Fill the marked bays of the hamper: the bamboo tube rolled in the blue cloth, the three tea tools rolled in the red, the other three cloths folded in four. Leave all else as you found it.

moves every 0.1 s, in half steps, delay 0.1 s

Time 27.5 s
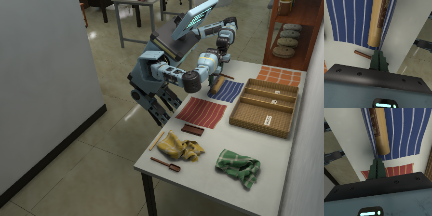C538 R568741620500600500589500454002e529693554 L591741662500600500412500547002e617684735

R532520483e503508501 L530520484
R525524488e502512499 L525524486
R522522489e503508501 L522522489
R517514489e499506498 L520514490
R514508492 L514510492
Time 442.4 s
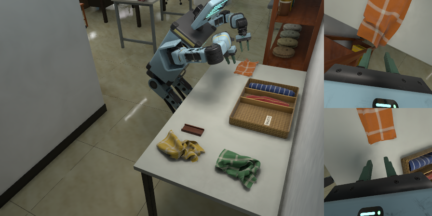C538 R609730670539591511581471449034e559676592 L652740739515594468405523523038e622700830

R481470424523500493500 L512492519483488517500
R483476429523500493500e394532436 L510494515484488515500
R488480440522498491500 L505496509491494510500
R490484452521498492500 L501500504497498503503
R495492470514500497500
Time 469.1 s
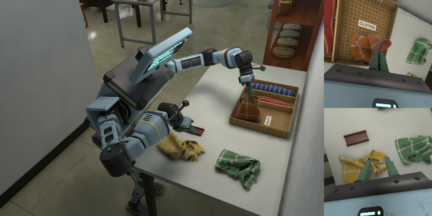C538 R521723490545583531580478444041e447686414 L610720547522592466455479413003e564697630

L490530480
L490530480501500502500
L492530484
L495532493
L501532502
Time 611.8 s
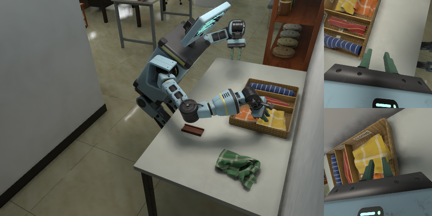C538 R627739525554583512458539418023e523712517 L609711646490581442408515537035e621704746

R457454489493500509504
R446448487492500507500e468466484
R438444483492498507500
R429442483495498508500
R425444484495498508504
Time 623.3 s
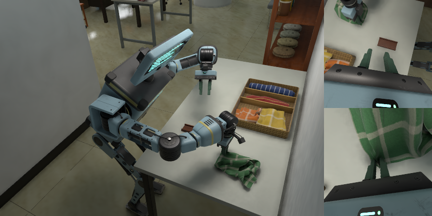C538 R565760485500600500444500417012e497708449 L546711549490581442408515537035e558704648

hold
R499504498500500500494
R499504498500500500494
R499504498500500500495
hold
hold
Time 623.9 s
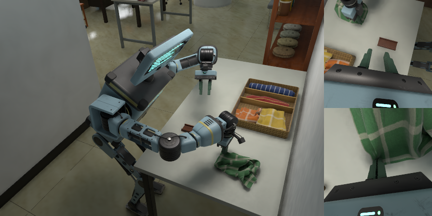C538 R565760485501600500444501417002e497708449 L546711549490581442408515537035e558704648

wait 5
R497490499
R497474497e501480497
R497462497e501474497
R496458495500496500500e501476497
R495458493497486497500e495476491
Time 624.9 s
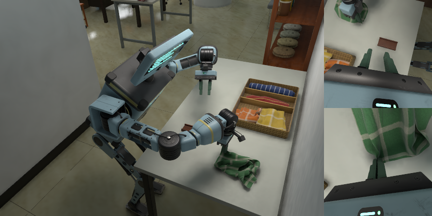C538 R564755484500600500444500417002e496704448 L546711549490581442408515537035e558704648

R493456494494476496500
R493452492493470494500
R491448493493468492500
R489448489493470492500
R486444486493470494500
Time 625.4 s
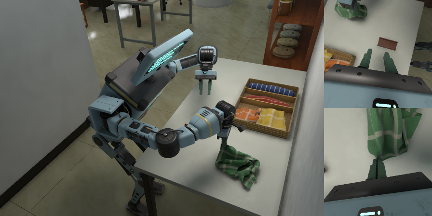C538 R563742482507600495465498406002e493697445 L546711549490581442408515537035e558704648

R483442485495468493500
R483438485495468493500e479466480
R481436484493470494500e478462481
R478436481493470494500
R475436480493470494500
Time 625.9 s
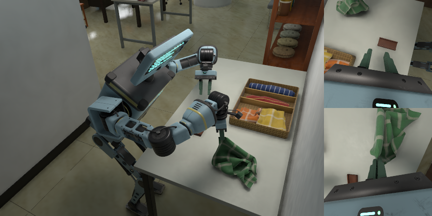C538 R558726478515599493493494400002e487688439 L546711549490581442408515537035e558704648

R474432478493470492500
R472434477493470492500
R470436477493468494500
R468438478493470494500e463472478
R468440478495470493500e455460477
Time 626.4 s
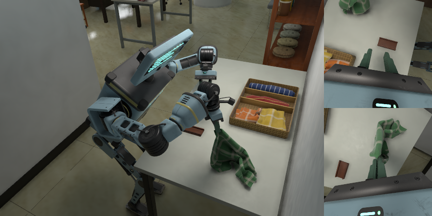C538 R551708472524597492521487403002e479681433 L546711549490581442408515537035e558704648

R466442479495470491500e450460476
R466444479493470492500e455472479
R466450479493470494500e462486480
R467452481493468494500e462490480
R467458483493468494500e463490482
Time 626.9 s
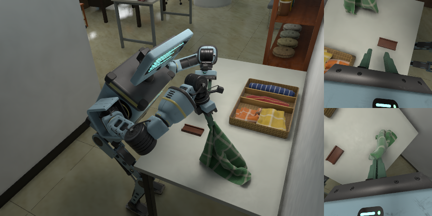C538 R542693466532594494546479414002e467674427 L546711549490581442408515537035e558704648

R468462484493470494500e466494483
R470464484495470491500
R471468486495470491500
R472470487493470494500
R472472489493470494500
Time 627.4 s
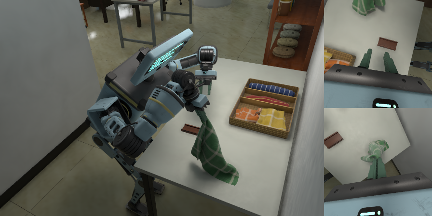C538 R533683462540592499566470431002e459674423 L546711549490581442408515537035e558704648

R472476489493468492500
R473480491495470493500
R483488494497482497500
R495496498
hold
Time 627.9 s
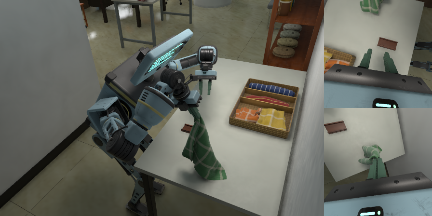C538 R527678460544590504578464449002e454675421 L546711549490581442408515537035e558704648

hold
hold
hold
R500498500 L500498500
R500492500499500498500e504500500 L500492500e502502495
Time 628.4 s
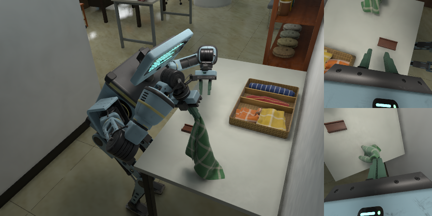C538 R528678460544590504578464449002e454675421 L546711549490581442408515537035e558704648

R498480501e511498502 L500482500e503500490
R498470501e514490503 L500470500e502490489
R501460502e515478505 L500460500e500478489
R501452502e514470508 L498452501e500470489
R500444500e514464509 L498444501499500498500e501464487
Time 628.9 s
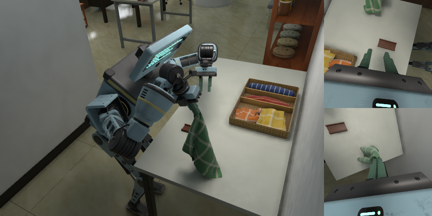C538 R527670460545589504578463449002e458670422 L546703549490581442408515537035e558700645

R498442501e513460510 L500442500e501462487
R498446501499500498500e508460510 L500446500e500460489
R500454500e505464507 L500456500e498464494
R500458500e502464506 L500460500e497464497
R500458500e502462506 L500460500e495464498
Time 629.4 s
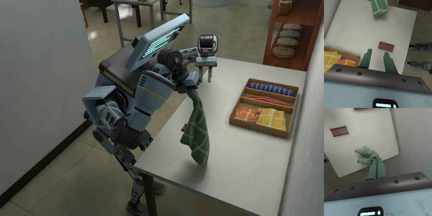C538 R527656460545589504577463449002e460660424 L546689549490581442408516537035e558689643

R498458501e500462506 L500458500e495462498
R498454501e500460506 L500454500e495460498
R498454501e498458507 L498454501e493458498
R499452503e497456510 L498452501499500498500e491456499
R501454502e495456508 L500454500e490456502
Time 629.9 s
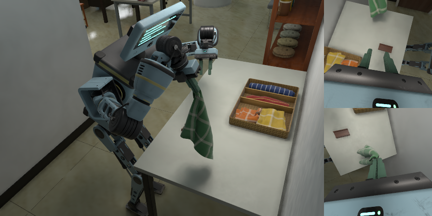C538 R527644460545589504577463449002e460649426 L546677549491581442408516537035e557678642

R500456500499500498500e495458508 L500456500e489458500
R500458500e493460509 L500458500e487458501
R500456500e492458512 L500458500e486456501
R500460500e492460514 L500460500e484460502
R502466499e491464514 L500466500e482462503
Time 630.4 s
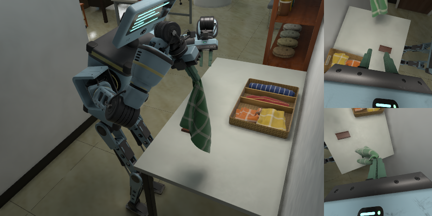C538 R527632460546589504577462449002e458638429 L546665549491580441408517537035e553667642

R504476499501500502500e489470515 L502474499501500502500e478466504
R505490496e492484514 L502488499e482480503
R505502496501500502500e501498508 L504500499501500502500e490496497
R506510498
L502500499
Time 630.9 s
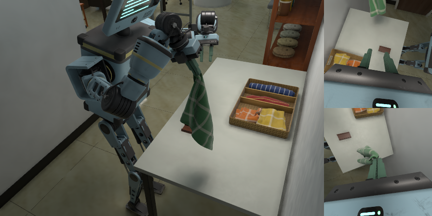C538 R528629460544590504578464449002e457635432 L546662549489581442408515537035e549663643

hold
R496494501 L496494501500500500500
L498496501
L500498500
hold
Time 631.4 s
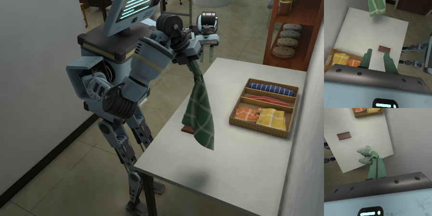C538 R528629460545589504578464449002e457635432 L546661549489581442408515537035e550663643

hold
hold
hold
hold
hold
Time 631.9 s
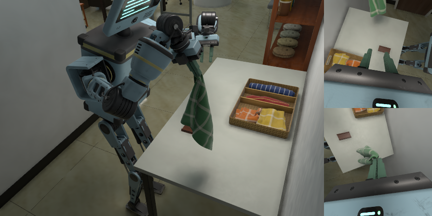C538 R528628460545589504578464449002e457634432 L546661549489581442408515537035e550663643

hold
hold
hold
hold
hold
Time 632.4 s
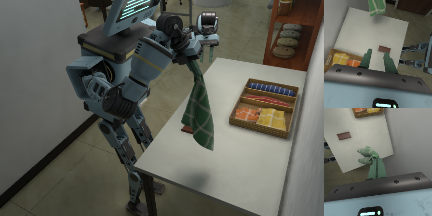C538 R528628460545589504578463449002e457634432 L546661549489581442408515537035e550663643

hold
hold
hold
hold
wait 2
L498516494493500503504
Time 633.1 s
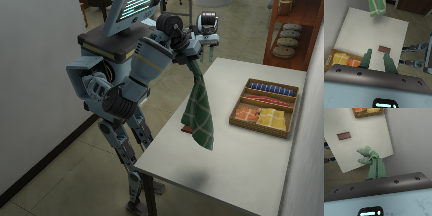C538 R528628460545589504578463449002e457634432 L546661549489581442408515537035e550663643

L495534487484500508507
L493544481479500512500
L493546477478498511500
L491552471478500511500
L489556466478500511505
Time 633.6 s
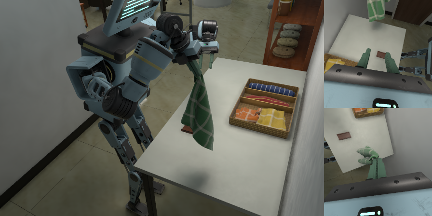C538 R528628460545589504578463449002e457634432 L544671544484570430407513534042e544674648

L489560459478500511500
L486560452480500510500
L485562446480500510500
L483562440478500511505
L485556439478500511500
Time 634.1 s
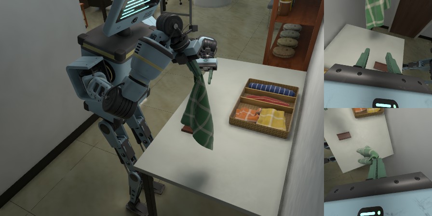C538 R528628460545589504578463449002e457634432 L541687532477553418406510533052e539689646

L485552439478500511503
L486546441481498512500
L485540446481498512500
L487534451478500511500
L487532456478500511505
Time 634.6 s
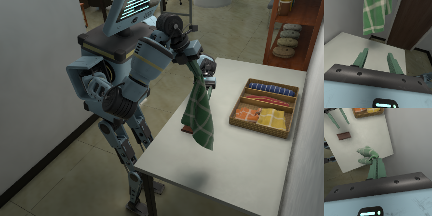C538 R528628460545589504578463449002e457634432 L537700516473534410405506531055e532704636

L490526459478498511500
L493520464480498510500
L494512479
L497506493496500501500
hold
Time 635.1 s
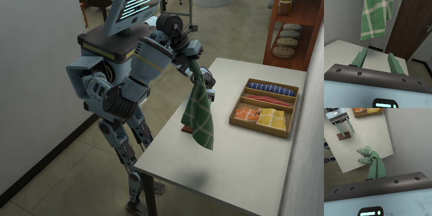C538 R528628460545589504578463449002e457634432 L535705507472518406404503529060e526712631

L501500502
hold
hold
L510506492498504501497
L521514483499506503495
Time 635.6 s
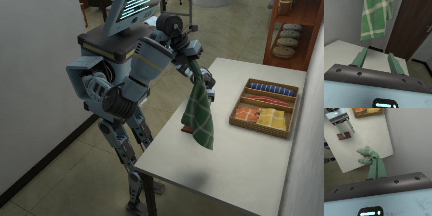C538 R528628460545589504578463449002e457634432 L535706507471517406405503530058e526712630

L530522478497506503500
L533524474497506503497
L534526467499508503500
L536528460498508501497
L536530454496506501500
